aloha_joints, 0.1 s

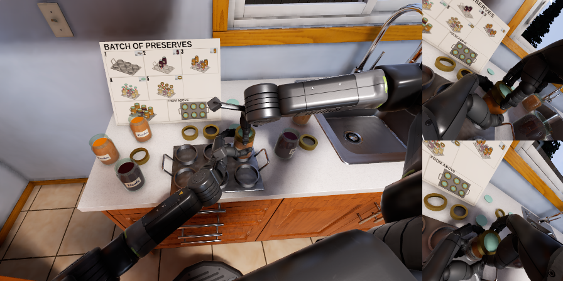R joints 97 60 -109 128 48 -85 103, 418 -272 111, -1 0 -100, 87 -49 -1, 54, tips 14 10 124, 24 80 125, 6 80 125, -10 43 56, -22 42 51. L joints 31 -2 -71 87 -26 -36 136, 416 -266 69, 15 -95 -27, -99 -15 0, 59, tips 15 -9 124, 24 -83 125, 6 -83 125, -10 -43 56, -22 -42 51. Torso joints 387. Base. Head -20 50. Camera 63 -30 565, 61 -22 -76, -34 -94 0
[0.542, -0.030, -1.235, 1.518, -0.451, -0.630, 2.376, 0.61, 0.015, -0.009, 0.124, 0.024, -0.083, 0.125, 0.006, -0.083, 0.125, -0.010, -0.043, 0.056, -0.022, -0.042, 0.051, 1.693, 1.044, -1.899, 2.227, 0.846, -1.480, 1.791, 0.57, 0.014, 0.010, 0.124, 0.024, 0.080, 0.125, 0.006, 0.080, 0.125, -0.010, 0.043, 0.056, -0.022, 0.042, 0.051, 0.387, 0.000, 0.000, 0.000, -0.351, 0.868]

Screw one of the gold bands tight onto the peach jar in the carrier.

[0.541, -0.032, -1.236, 1.516, -0.457, -0.629, 2.379, 0.46, 0.017, -0.044, 0.118, 0.023, -0.063, 0.122, 0.005, -0.067, 0.122, -0.011, -0.043, 0.056, -0.021, -0.042, 0.051, 1.648, 0.872, -1.845, 2.111, 1.007, -1.783, 2.256, 0.41, 0.019, 0.047, 0.116, 0.022, 0.063, 0.122, 0.006, 0.063, 0.121, -0.011, 0.042, 0.056, -0.021, 0.042, 0.051, 0.387, 0.000, 0.000, 0.000, -0.350, 0.868]
